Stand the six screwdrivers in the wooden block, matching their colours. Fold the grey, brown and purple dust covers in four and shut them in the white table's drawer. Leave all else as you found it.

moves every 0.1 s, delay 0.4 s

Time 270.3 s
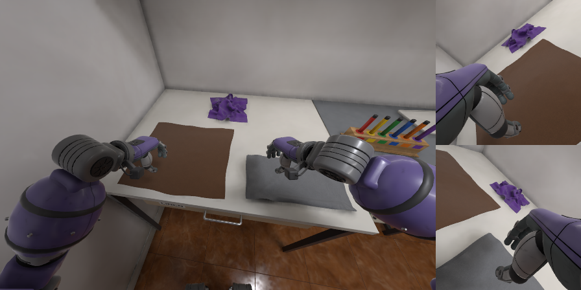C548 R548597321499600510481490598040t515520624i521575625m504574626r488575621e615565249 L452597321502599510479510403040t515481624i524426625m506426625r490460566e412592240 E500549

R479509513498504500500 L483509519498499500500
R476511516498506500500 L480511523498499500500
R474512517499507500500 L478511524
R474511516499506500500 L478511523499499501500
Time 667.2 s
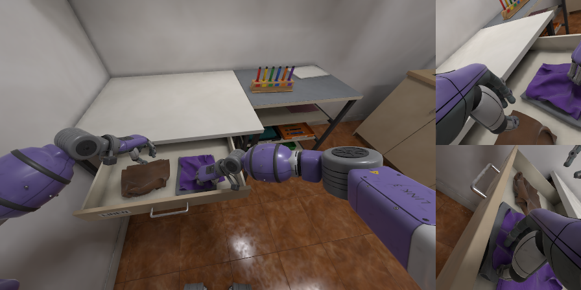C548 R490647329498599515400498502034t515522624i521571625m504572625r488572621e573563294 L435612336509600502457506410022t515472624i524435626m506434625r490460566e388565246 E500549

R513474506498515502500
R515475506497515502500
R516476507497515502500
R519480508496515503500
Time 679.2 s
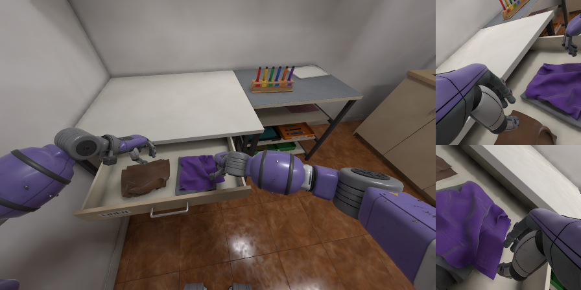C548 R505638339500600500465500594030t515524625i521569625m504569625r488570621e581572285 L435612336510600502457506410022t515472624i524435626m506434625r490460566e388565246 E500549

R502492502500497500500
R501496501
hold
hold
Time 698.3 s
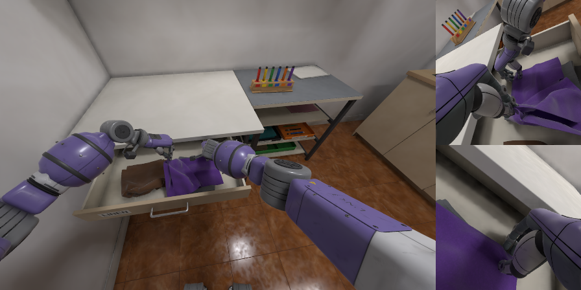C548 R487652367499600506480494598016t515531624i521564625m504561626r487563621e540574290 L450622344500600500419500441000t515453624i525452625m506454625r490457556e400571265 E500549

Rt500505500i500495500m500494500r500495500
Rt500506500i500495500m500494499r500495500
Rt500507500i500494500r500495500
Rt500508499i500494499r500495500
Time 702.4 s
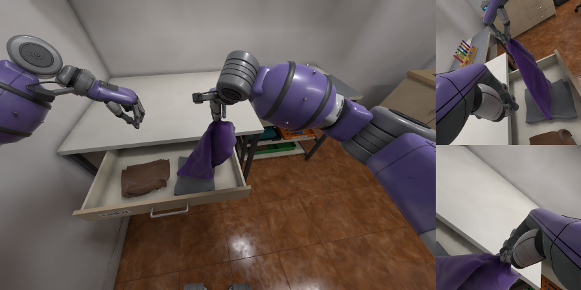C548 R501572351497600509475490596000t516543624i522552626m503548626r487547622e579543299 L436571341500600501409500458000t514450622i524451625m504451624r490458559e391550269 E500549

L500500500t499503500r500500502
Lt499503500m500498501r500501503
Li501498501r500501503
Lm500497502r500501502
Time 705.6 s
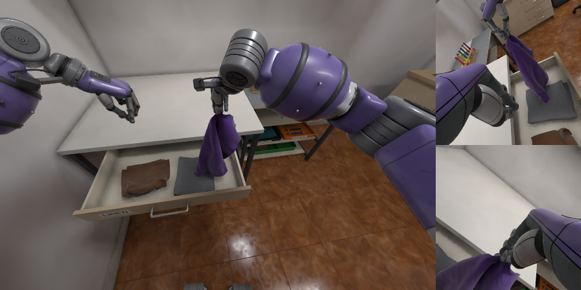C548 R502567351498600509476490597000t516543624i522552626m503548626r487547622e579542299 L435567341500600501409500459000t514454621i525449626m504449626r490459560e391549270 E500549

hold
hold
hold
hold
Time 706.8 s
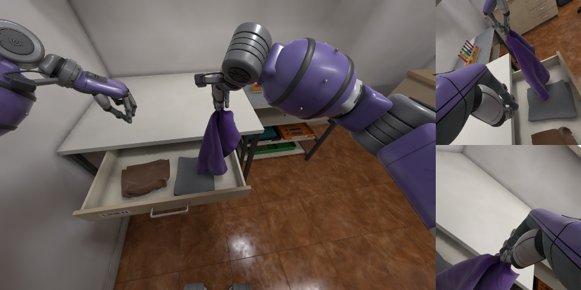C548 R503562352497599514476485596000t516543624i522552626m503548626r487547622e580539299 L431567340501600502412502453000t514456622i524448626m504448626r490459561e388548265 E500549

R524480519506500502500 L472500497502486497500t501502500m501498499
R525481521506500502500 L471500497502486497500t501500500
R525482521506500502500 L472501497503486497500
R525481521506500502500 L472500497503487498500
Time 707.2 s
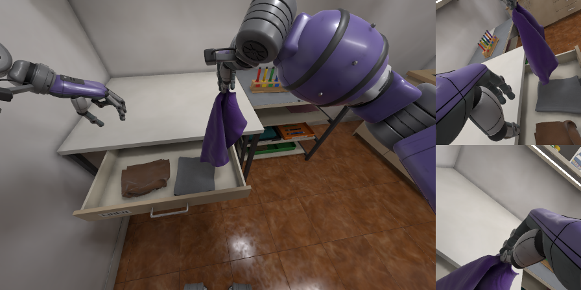C548 R508547357493596526476473593000t516543624i522552626m503548626r487547622e585534298 L418567339505600507424508436049t513486624i525423626m505421626r490460566e382545254 E500549

R525482519506500501500 L473500497503487498500t501499501m501501500
R522484517505501501500 L475500498502488498500
R518486515504501501500 L479500498502490498500
R513490512503500501500 L484500499502492498500
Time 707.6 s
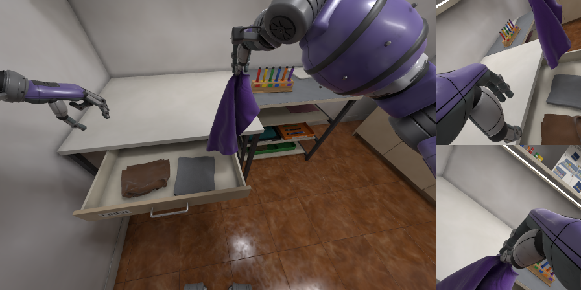C548 R519539366491593535476464590000t516543624i522552626m503548626r487547622e591533294 L406567338508599512440514422051t514487624i524421626m505420626r490460566e378538243 E500549

R510493508503500501500 L489500499501495499500
R506496504 L494500499500497500500
L498500499500499500500
hold
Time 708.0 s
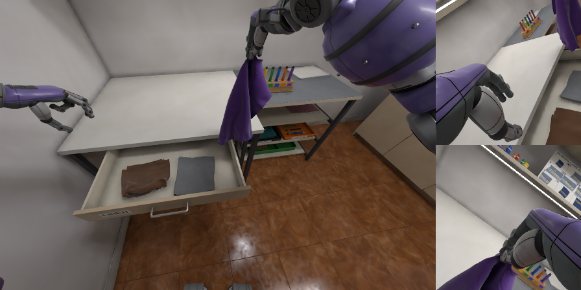C548 R528532374490591541477458588000t516543624i522552626m503548626r487547622e594532293 L396567337508598517454519413050t515486624i524421626m506421626r490460566e376528236 E500549

hold
hold
hold
hold
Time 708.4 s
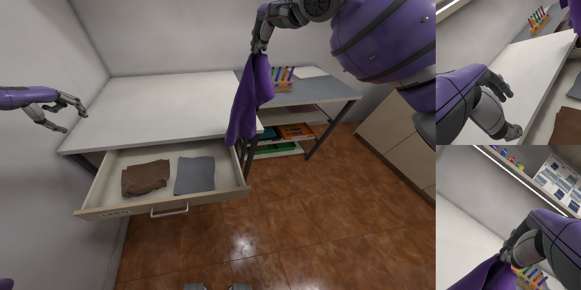C548 R530531375489590543478456587000t516543624i522552626m503548626r487547622e595532292 L394567337508598518457520412050t515486624i524421626m506421626r490460566e376525235 E500549

L501501500
hold
hold
hold
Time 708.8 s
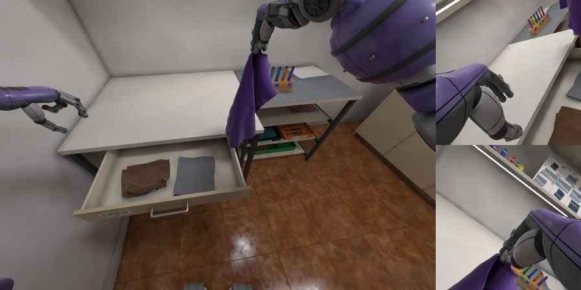C548 R530531375489590543478456587000t516543624i522552626m503548626r487547622e595532292 L394567337508598518457519412050t515486624i524421626m506421626r490460566e376525235 E500549

Li500499500
Lt500503501i500495501m500498500r500501502
Lt500512501i499486501m499490501r500502515
Lt500520500i498482500m498481501r498489540
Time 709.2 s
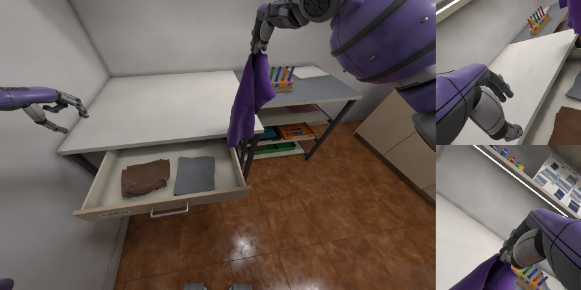C548 R530531375489590543478456587000t516543624i522552626m503548626r487547622e595532292 L394567337508598518457519412050t515486624i524421626m506421626r490460566e376525235 E500549

Lt501522498i497483499m498477500r497450553
Li498486497m498483498r496434538
Li499492498r499446514
Lr501478499
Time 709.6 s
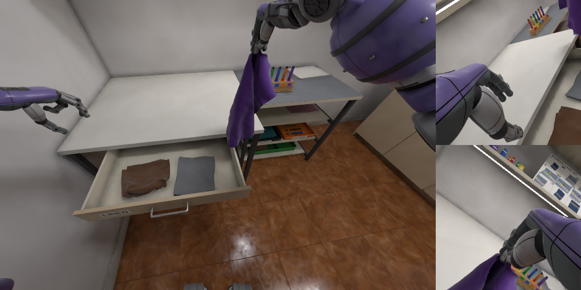C548 R530531375489590543478456587000t516543624i522552626m503548626r487547622e595532292 L394567337508598518457519412065t514493626i523411627m506415626r490462575e376525235 E500549

Lm500499500r501492498
Lt500501500
Lr500497500 B504500500
B514501499
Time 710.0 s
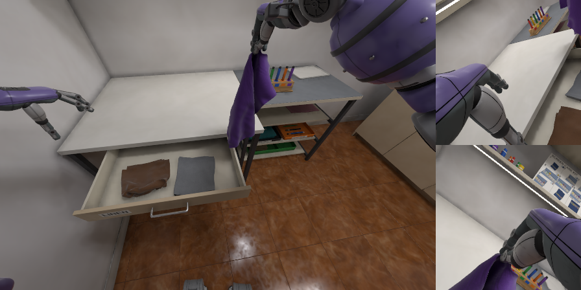C548 R530531375489590543478456587000t516543624i522552626m503548626r487547622e595532292 L394567337508598518457519412096t515511623i521394624m504395625r487398623e376525235 E500549

B527502498
R499503505 B539503498
B550504497
B557504497
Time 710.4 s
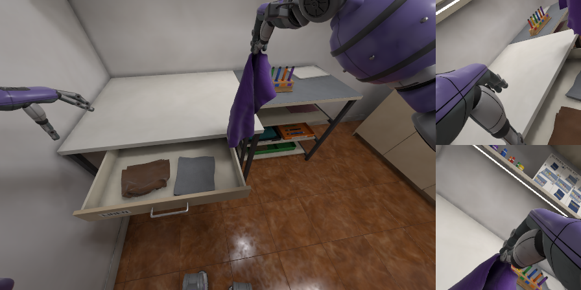C548 R530531375489590543478456587000t516543624i522551626m503548626r487547622e595532294 L394567337508598518457520412096t515512623i521394624m504394625r487393621e376525237 E500549

B561504497
B563504497
B562504496
B557504496
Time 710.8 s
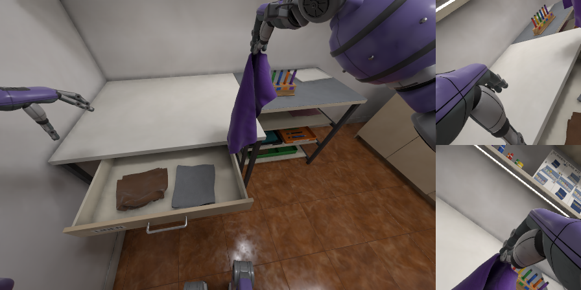C548 R529531375489590543478456587000t516543624i522552626m503548626r487547622e594532296 L394567337508598518457520412096t515512623i521394624m504394625r487393622e376525239 E500549

B552504497
B543504498
L500499498 B532503498
B520501499
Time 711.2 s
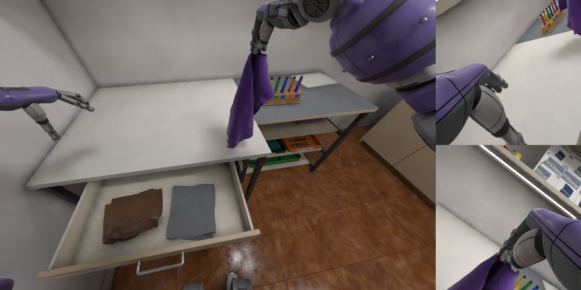C549 R529531375489590542478456587000t516543624i522552626m503548626r487547622e594532295 L394568337508598517457519412096t515512623i521394624m504394625r487393622e376525238 E500549

B508500500
hold
L500499498
hold
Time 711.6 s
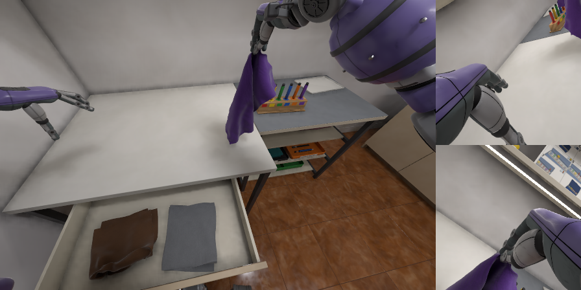C549 R529531375489590542478456587000t516543624i522552626m503548626r487547622e595532292 L394568337508598517457519412096t515512623i521394624m504394625r487393622e376525234 E500549

hold
hold
hold
hold
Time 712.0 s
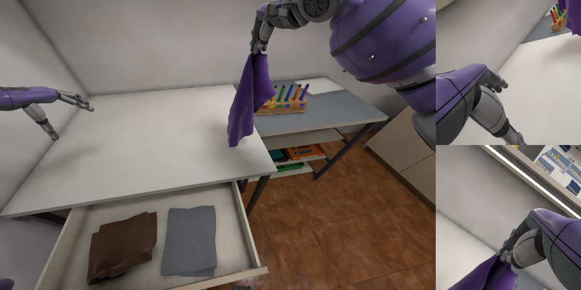C548 R529531375489590543478456587000t516543624i522552626m503548626r487547622e595532293 L394567337508598518457520412096t515512623i521394624m504394625r487393622e376525235 E500549

hold
R495508499499500500500
R489517498498499499500
R484525498497499499500
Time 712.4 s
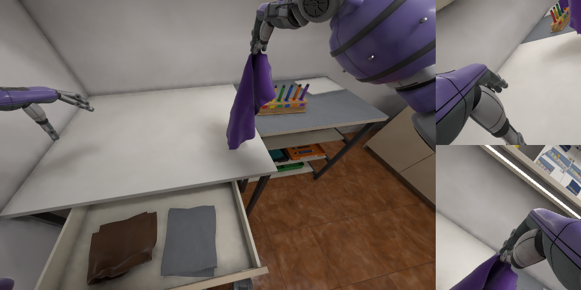C548 R529531375489590543478456587000t516543624i522552626m503548626r487547622e595532292 L394567337508598518457519412096t515512623i521394624m504394625r487393622e376525235 E500549

R481528497496499499500
R478531496496498499500
R477529496497498499500
R475528495498498500500
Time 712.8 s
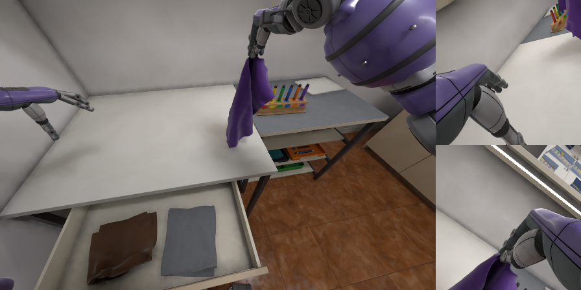C548 R526536375490591541477458588000t516543624i522552626m503548626r487547622e593534293 L394567337508598518457519412096t515512623i521394624m504394625r487393622e376525235 E500549

R474527495499499500500
R473527495499499500500e486510505
R473526495499498500500
R473526495499498499500
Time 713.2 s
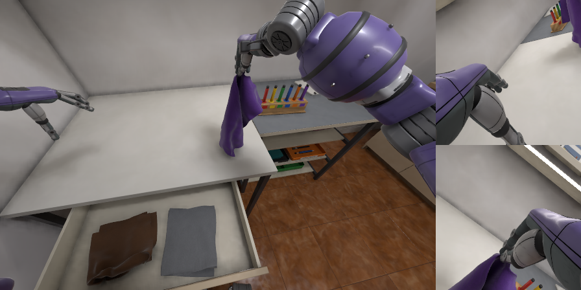C548 R517549373490593535474463589000t516543624i522552626m503548626r487547622e587540296 L394567337508598518457519412096t515512623i521394624m504394625r487393622e376525235 E500549

R474526495
R474526495499499500500
R474526495499498500500
R473527495499498500500
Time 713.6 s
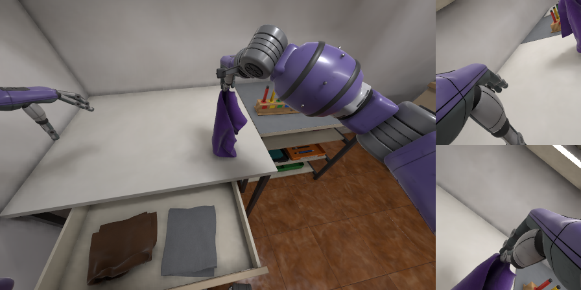C548 R505561370489594533472465589000t516543624i522552626m503548626r487547622e580545298 L394567337508598518457519412096t515512623i521394624m504394625r487393622e376525235 E500549

R473527494499498500500
R474526495499499500500e481510502
R473526495499499500500
R473526495499498500500
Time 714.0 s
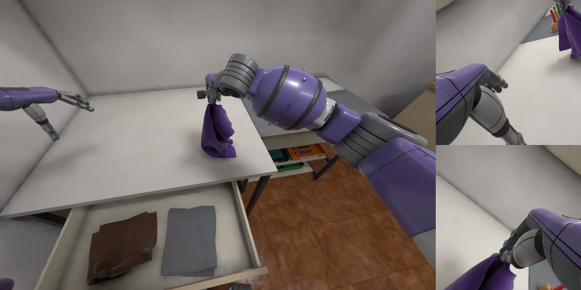C548 R493572368489594532470466589000t516543624i522552626m503548626r487547622e572552299 L394567337508598518457519412096t515512623i521394624m504394625r487393622e376525235 E500549

R474526495499498500500
R474526495499499499500
R474526495499499499500
R473526494499498500500
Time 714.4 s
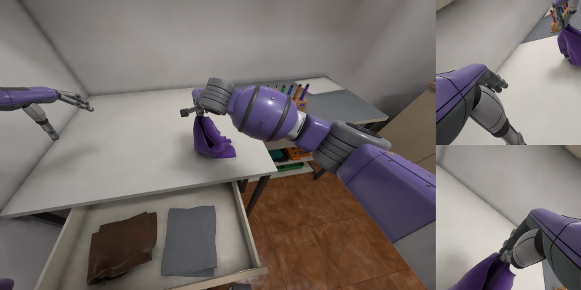C548 R481584366489595530468468589000t516544624i522552626m503548626r487547622e563557299 L394567337508598518457519412096t515512623i521394624m504394625r487393622e376525235 E500549

R472524494500497500500e476507497
R471524494500497500500
R470523495500497500500
R470523495500497500500e473500498
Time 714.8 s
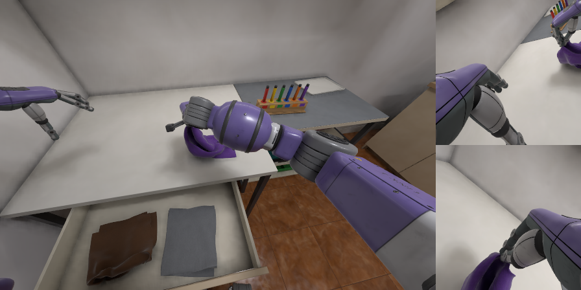C548 R470596363489595528465470589000t516544624i522552626m503548626r487547622e552562298 L394567337508598518457519412096t515512623i521394624m504394625r487393622e376525235 E500549

R471522495e473497498
R471522495500498501500e471501494
R471521495500497501500e470504490
R474519495501497500500e471503489
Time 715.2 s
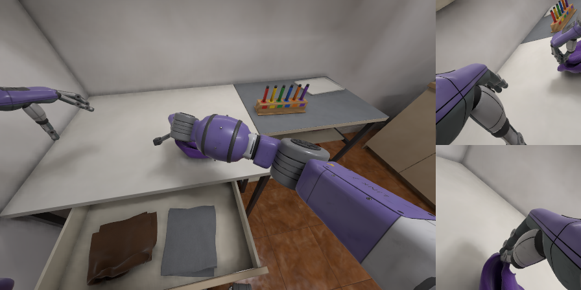C548 R457606361488596527461471588000t516544624i522552626m503548626r487547622e540564297 L394567337508598518457519412096t515512623i521394624m504394625r487393622e376525235 E500549

R479517496501498500500
R484512497500498500500
R488509498
R494505499
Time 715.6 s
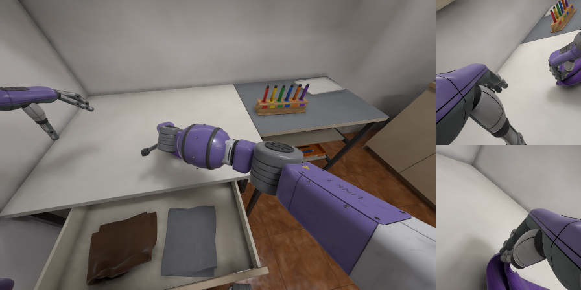C548 R444616359487596526458471586000t516544624i522552626m503548626r487547622e527564293 L394567337508598518457519412096t515512623i521394624m504394625r487393622e376525235 E500549

hold
hold
hold
Rt506542473m502486491
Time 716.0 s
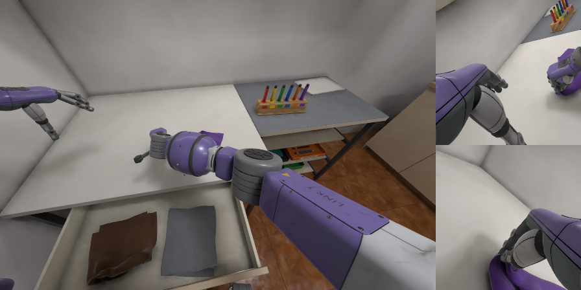C548 R438621358487596526456471585000t516544624i522552626m503548626r487547622e520564290 L394567337508598518457519412096t515512623i521394624m504394625r487393622e376525235 E500549

Rt503527485i498486492m501496495r499507501
Rt500498498i500506499m500514500r500514501
Rt499479501i500517501m500521500r500523500
Rt500475501i499519499m501519500r500517500
Rt500477501m501514499r501510499
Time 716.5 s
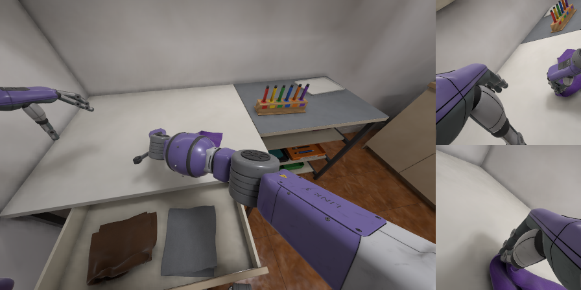C548 R437621358487596526456471585000t516544624i522552626m504549625r487548622e520564290 L394567337508598518457519412096t515512623i521394624m504394625r487393622e376525235 E500549

Rt500491500i499506499m500505500r500505499
Rt500499500
Rr500502500
hold
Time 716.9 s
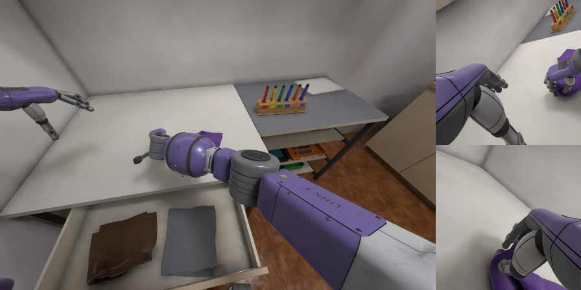C548 R437621358487596526456471585034t515523624i521571625m504571625r487570622e520564290 L394567337508598518457519412096t515512623i521394624m504394625r487393622e376525235 E500549

hold
R502488500t500496500i500504500m500504500r500504500
R505475501499500500500t500493500i500507500m500507500r500507500
R508463502e520486516
R513460501499500499500e524477520
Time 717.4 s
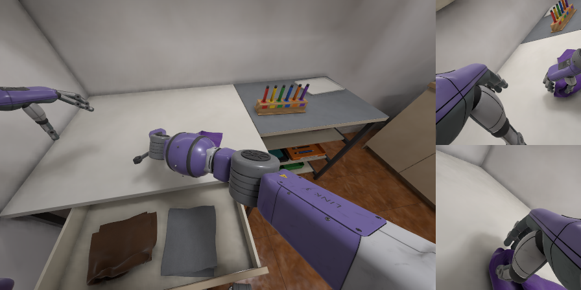C548 R438621358487596526456471585036t515521624i521572625m504572625r487573622e520564290 L394567337508598518457519412096t515512623i521394624m504394625r487393622e376525235 E500549

R525465501498500499500e534478520
R537473501497500499500e542486516
R543479501497499499500e545491511
R543481501498499499500e544491508
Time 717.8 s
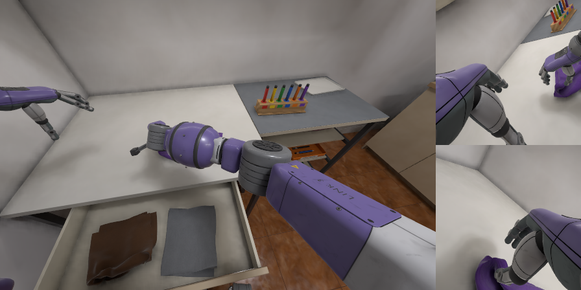C548 R441607358487596525456471585049t515515624i521579625m504579625r487579622e528558296 L394567337508598518457519412096t515512623i521394624m504394625r487393622e376525235 E500549

R543481501498500499500e542489505
R544481500497500499500
R544480501497500498500
R543483501
